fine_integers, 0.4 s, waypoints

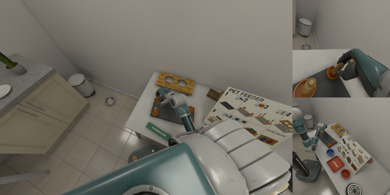R 430 -246 90, 20 8 -98, 98 0 20, 12, tips 15 33 124, 25 60 126, 7 59 125, -10 43 56, -22 42 51. Base. Camera 112 -26 726, 47 -17 -86, -35 -94 0
43035,-24554,9017,21364,21567,3034,1156,1542,3280,12387,2517,6017,12572,671,5856,12469,-1012,4266,5589,-2187,4168,5107,0,0,0

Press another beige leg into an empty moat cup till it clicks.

42842,-24567,7575,21413,21619,2943,78,1843,5933,11327,2139,4497,12055,593,4703,11975,-1063,4223,5640,-2145,4169,5103,-6,19,-2
